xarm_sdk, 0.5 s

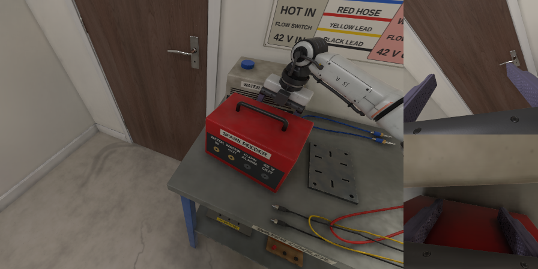R 598 -273 929, 7 11 -99, -66 -74 -13, 100. L 428 287 1394, 98 -13 -16, -17 -93 -32, 128. Base. Head -5 46. Camera 155 -10 1364, 69 -5 -72, -8 -100 0
right.set_servo_cartesian([598.0, -273.1, 929.2, -172.3, 1.2, -41.4])
right.set_gripper_position(664)
left.set_servo_cartesian([428.1, 286.8, 1394.3, -116.2, -69.4, -72.8])
left.set_gripper_position(850)
base.move(0.0, 0.0, 0.0)
head.move(-4.6, 45.9)

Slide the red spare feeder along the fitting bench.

right.set_servo_cartesian([571.2, -238.6, 927.6, -172.1, 3.0, -38.7])
right.set_gripper_position(665)
left.set_servo_cartesian([428.3, 286.9, 1394.1, -116.1, -69.5, -72.9])
base.move(0.2, -0.1, 0.0)
